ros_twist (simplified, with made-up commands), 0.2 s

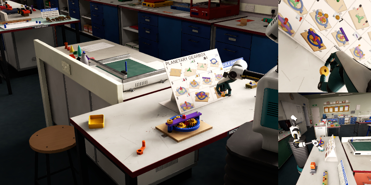R 440 -584 64, -9 3 -100, 94 -32 -9, 15, tips 17 25 107, 18 66 108, 6 45 63, -10 43 56, -22 41 51. Base. Camera -259 1246 885, 55 -75 -38, -81 -58 -3

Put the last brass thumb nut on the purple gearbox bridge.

twist: {linear: {x: 0.051, y: 0.219, z: 0.040}, angular: {x: 0.00, y: 0.03, z: 0.59}}
gripper: {position: 0.000}
thumb: {thumb_x: 0.000, thumb_y: 0.000, thumb_z: 0.000}
index: {index_x: 0.000, index_y: 0.000, index_z: 0.000}
middle: {middle_x: 0.000, middle_y: 0.000, middle_z: 0.000}
ring: {ring_x: 0.000, ring_y: 0.000, ring_z: 0.000}
little: {little_x: 0.000, little_y: 0.000, little_z: 0.000}
cmd_vel: {linear: {x: 0.000, y: 0.000}, angular: {z: 0.00}}
